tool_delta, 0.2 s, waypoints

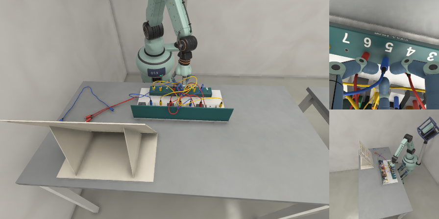R 85 610 737, -9 99 -9, 92 4 -39, 21, tips 0 -18 133, 16 9 133, -16 9 133. Base. Camera 688, -2 74 67, 100 2 0

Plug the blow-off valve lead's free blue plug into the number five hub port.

R499498500501501500484t500509500i493496500m507496500 B500500500
